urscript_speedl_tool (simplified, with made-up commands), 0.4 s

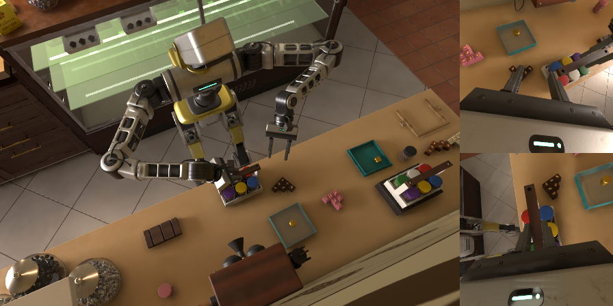R -40 1019 436, 60 76 26, 39 0 -92, 21. L 115 978 491, -14 71 -69, -98 0 20, 50. Base. Camera 1165, -6 89 46, 100 7 0

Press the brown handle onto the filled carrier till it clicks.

right: speedl(in_tool([-0.008, 0.000, 0.009, 0.00, 0.00, 0.00]), a=5)
right: rq_move(232)
left: speedl(in_tool([0.000, 0.000, 0.000, 0.00, 0.00, 0.00]), a=5)
left: rq_move(140)
set_base([0.000, 0.000, 0.000])
